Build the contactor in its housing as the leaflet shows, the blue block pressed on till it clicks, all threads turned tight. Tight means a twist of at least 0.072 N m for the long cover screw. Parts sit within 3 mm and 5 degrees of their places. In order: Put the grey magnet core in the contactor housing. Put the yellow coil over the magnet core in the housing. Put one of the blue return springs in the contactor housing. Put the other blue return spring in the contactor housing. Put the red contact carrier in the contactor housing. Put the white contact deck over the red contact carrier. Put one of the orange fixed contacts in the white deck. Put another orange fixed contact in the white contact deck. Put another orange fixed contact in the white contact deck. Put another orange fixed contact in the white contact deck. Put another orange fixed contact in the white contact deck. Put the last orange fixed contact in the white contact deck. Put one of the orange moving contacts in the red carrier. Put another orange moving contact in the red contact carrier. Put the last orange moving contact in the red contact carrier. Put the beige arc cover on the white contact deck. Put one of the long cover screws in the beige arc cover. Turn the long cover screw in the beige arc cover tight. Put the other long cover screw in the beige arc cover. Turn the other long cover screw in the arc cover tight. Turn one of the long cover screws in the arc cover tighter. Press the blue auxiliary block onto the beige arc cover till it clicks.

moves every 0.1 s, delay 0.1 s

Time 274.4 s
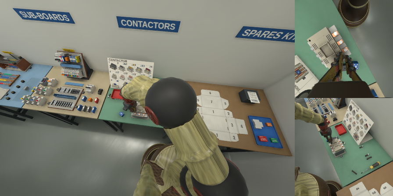C562 R474695332499600501440500420010e517548275

hold
hold
R501498499500486500500
R502498500500463500500
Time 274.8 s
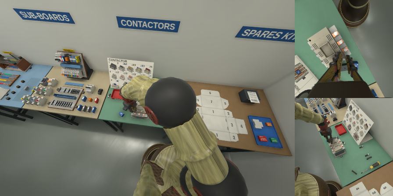C562 R473695332500600501440500420015e516548275

R502498502500445500500
R501498503500438500500
R500498503500437500500
R500498502500436500500
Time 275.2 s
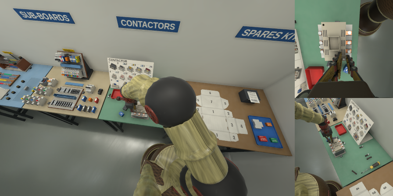C562 R474695333500600500500500400015e516549276

R499499501500436500500
R499499501500436500500
R498499501500437500500
R497498501501437500500
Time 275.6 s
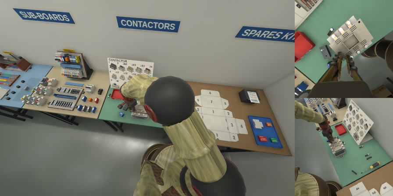C562 R473695334500600500570500428015e516549277

R496498500500437500500
R496498498500436500500
R497498498500436500500
R498498497500437500500
